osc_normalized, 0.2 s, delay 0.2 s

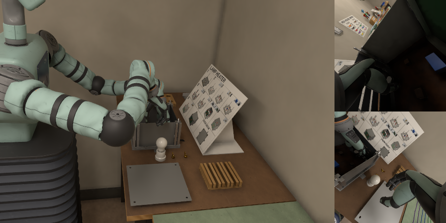R 463 -92 193, -26 0 -97, 97 0 -26, 28, tips 13 19 105, 20 60 105, 6 59 105. L 551 107 34, 9 3 -100, -36 93 0, 15, tips 13 -26 104, 20 -52 105, 5 -54 105. Base. Camera 298 -986 708, 21 86 -46, 98 -19 8

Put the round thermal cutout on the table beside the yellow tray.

[0.002, 0.000, -0.001, 0.000, 0.000, 0.000, 0.31, 0.000, 0.000, 0.000, 0.000, 0.000, 0.000, 0.000, 0.000, 0.000, 0.000, 0.000, 0.200, 0.000, 0.000, 0.000, 1.00, 0.000, 0.000, 0.000, 0.000, 0.000, 0.000, 0.000, -0.008, 0.003, 0.000, 0.000, 0.000]
